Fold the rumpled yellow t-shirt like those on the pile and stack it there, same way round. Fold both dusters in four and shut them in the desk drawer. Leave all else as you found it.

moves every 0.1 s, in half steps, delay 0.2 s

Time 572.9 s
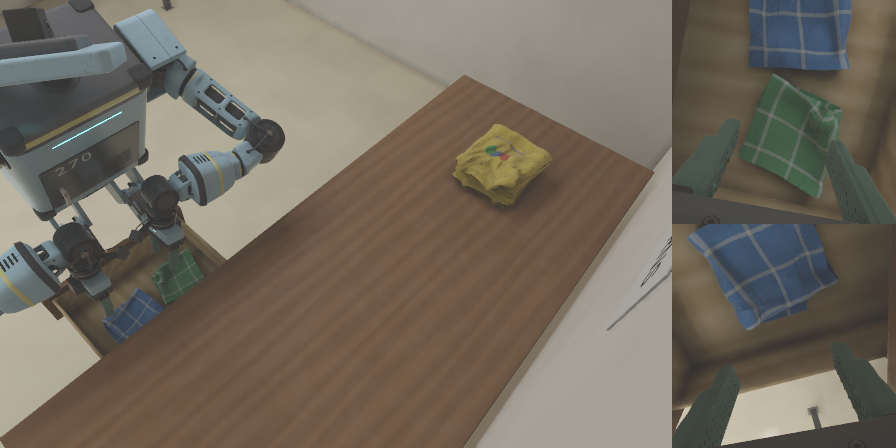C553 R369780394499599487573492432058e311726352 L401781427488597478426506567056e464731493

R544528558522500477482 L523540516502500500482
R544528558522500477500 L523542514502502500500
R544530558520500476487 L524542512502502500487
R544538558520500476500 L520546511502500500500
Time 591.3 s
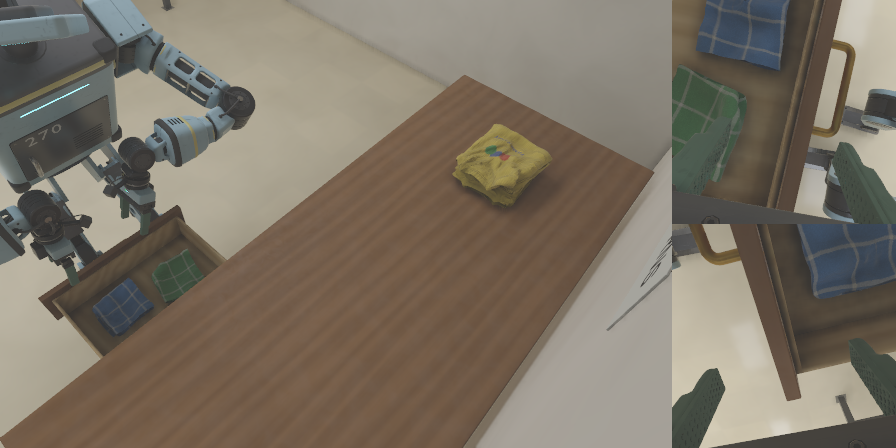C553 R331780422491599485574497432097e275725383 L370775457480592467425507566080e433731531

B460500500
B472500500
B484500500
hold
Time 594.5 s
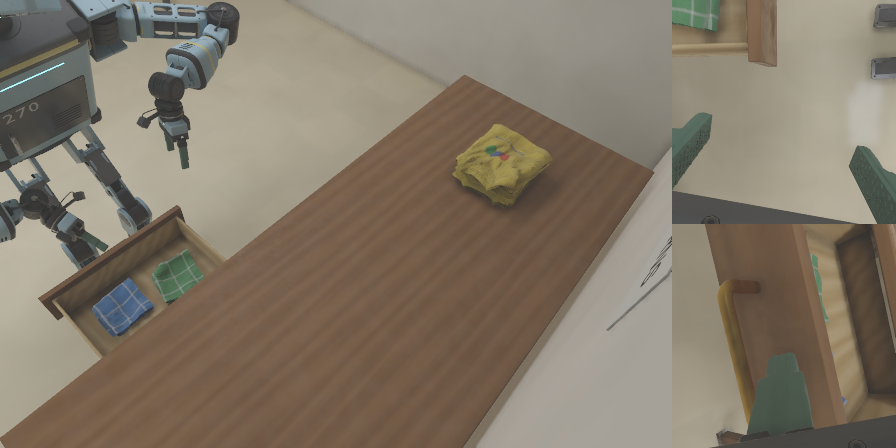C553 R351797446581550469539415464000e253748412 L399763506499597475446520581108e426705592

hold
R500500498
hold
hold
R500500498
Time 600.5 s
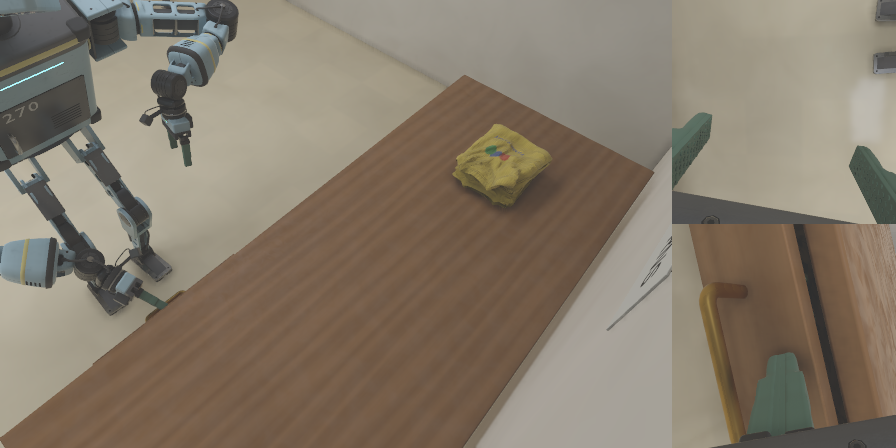C553 R402797400583547470537414465000e288737407 L399762507499597475446521582108e426705593

R516498477
R516498477
R516498477
R516498477
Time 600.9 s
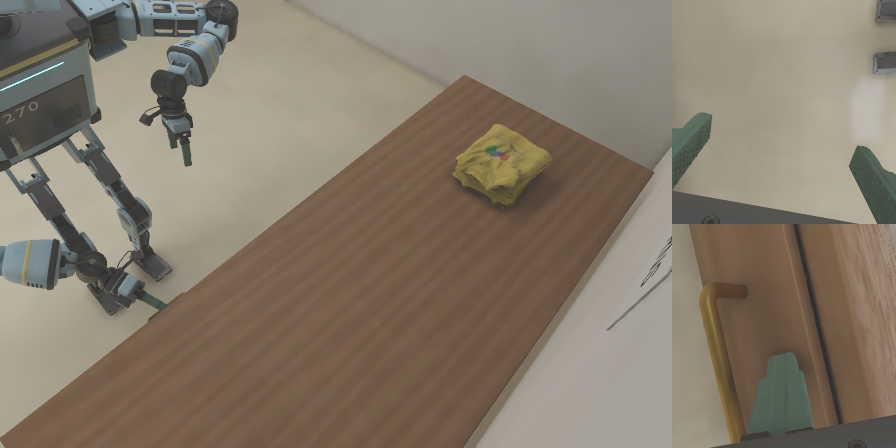C553 R403797398583547470537414466000e289737408 L399762507499597475446521582108e426705593

R515498479
R515498479
R516498477
R516498477
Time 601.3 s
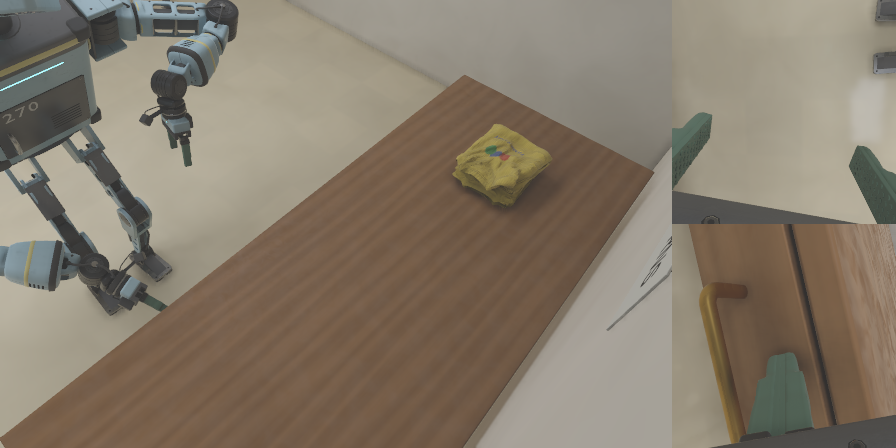C553 R405797396583547470537414465000e291736408 L399762507499597475446521582108e426705593

R516498477
R516498475
R519498472
R502504499500500500500
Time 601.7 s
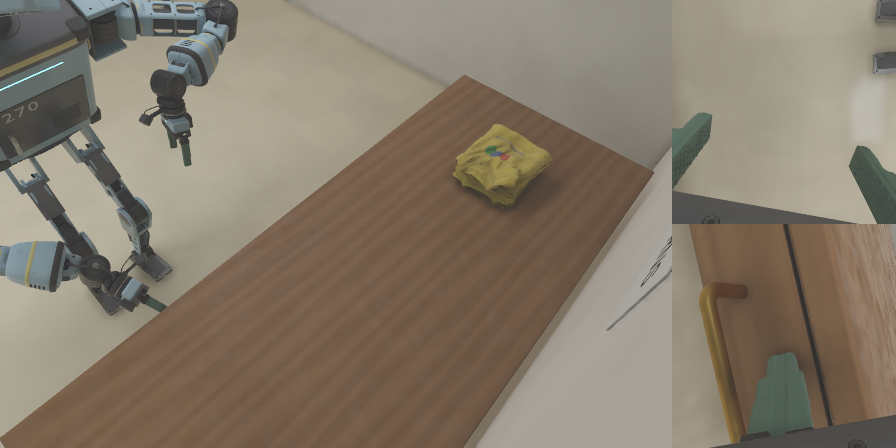C553 R406797396583548470537414465000e292736409 L399762507500597475446521582108e426705593

hold
hold
hold
hold
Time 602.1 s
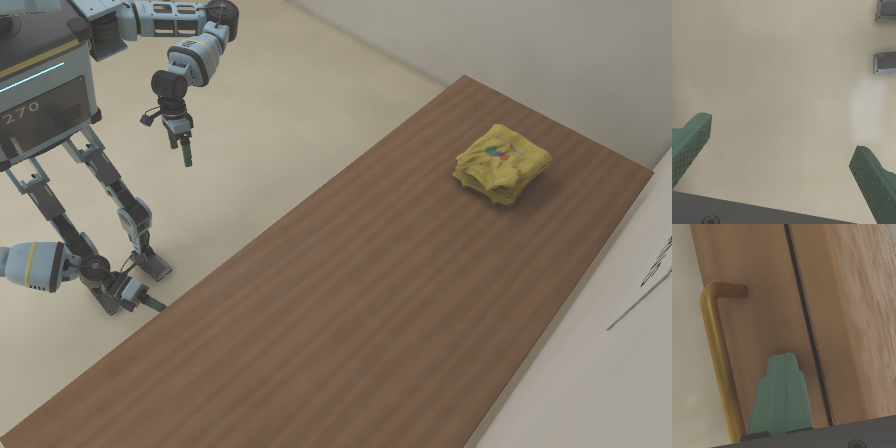C553 R406797396583548471537414465000e292736408 L400762507499597475446520582108e426705593

hold
R488494505
R471482516
R448468527
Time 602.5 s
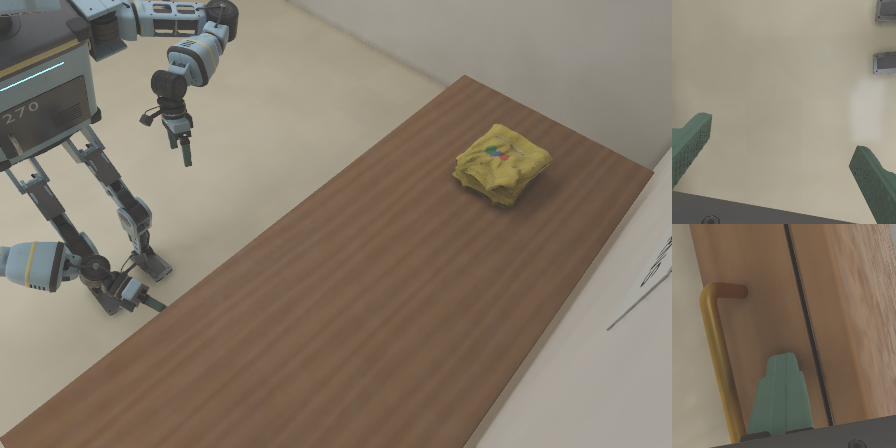C553 R404796397583548470537414465000e291736408 L400762507499597475446520582108e426705593

R432458533501500502526
R425456531504502509500
R424456527509506514540e450448461
R422458524510506517537e455444464
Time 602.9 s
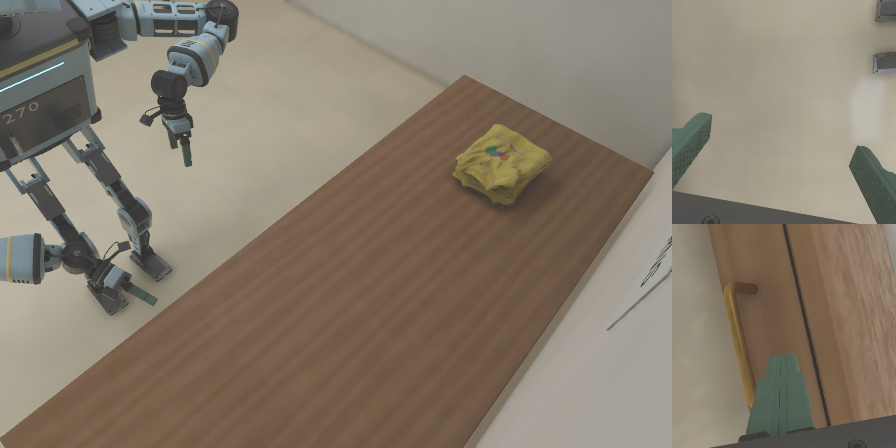C553 R391788402581550470539415464013e278731401 L399762507499597475446520582108e426705593

R421458522510506519540
R419458521510506519532
R419458521510506519540
R421456522510506519527
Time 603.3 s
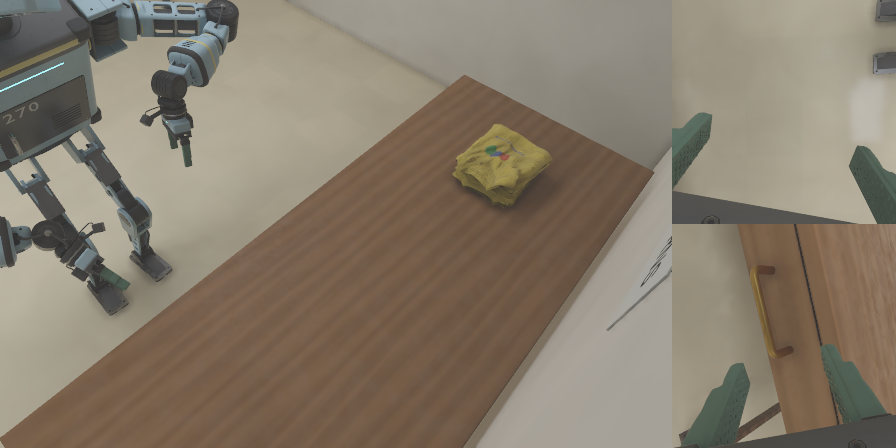C553 R371778408571564471549426455078e267720394 L400762507499597475446520582108e426705593

R423458520508506518525
R437466515506506516500
R456476512505504512500
R478486507
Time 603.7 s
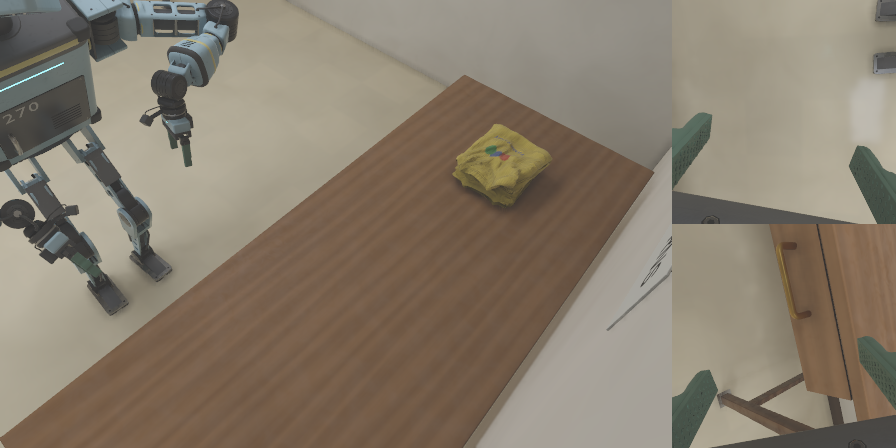C553 R356770412561574472555435448110e258712392 L399762507499597475446520582108e426705593

hold
hold
hold
hold
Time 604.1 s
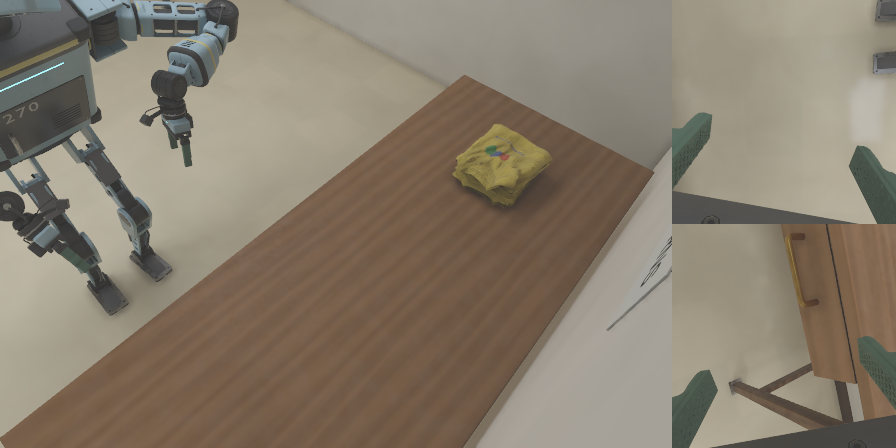C553 R355768413560575472556436448110e256710391 L400762507499597475446520582108e426705593

hold
hold
hold
hold
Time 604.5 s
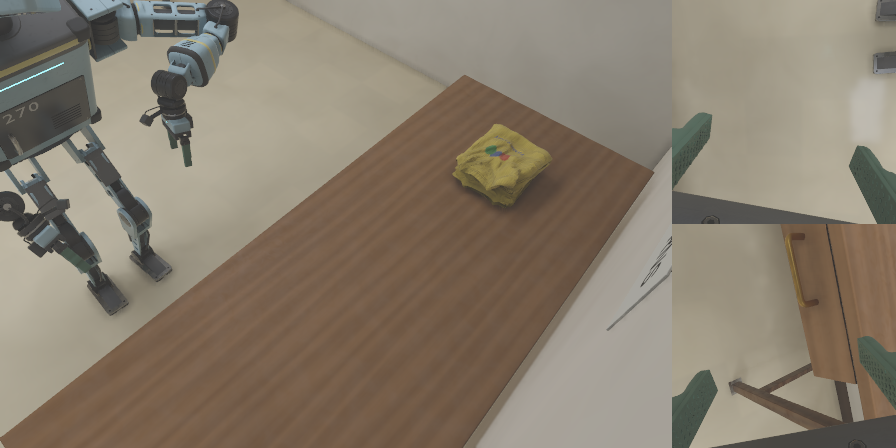C553 R355768413560575472556436448110e256710391 L400762507499597475446520582108e426705593

hold
hold
hold
hold
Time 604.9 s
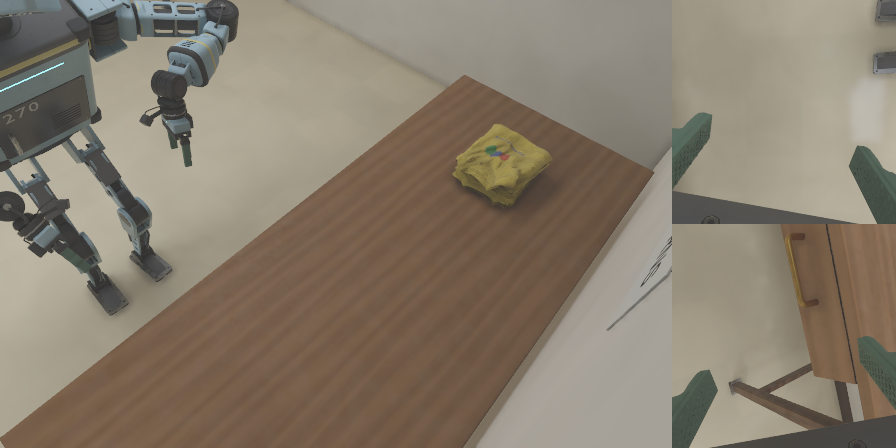C553 R355768413560575472556436448110e256710391 L400762507499597475446520582108e426705593

done
